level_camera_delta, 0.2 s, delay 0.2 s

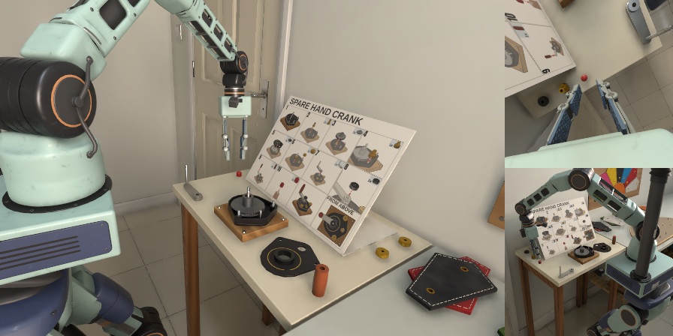R -40 341 923, 5 99 -14, -96 0 -28, 38. Base. Camera 416, 2 39 92, 100 -5 0

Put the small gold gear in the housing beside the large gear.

R570508524499482500500 B500500500
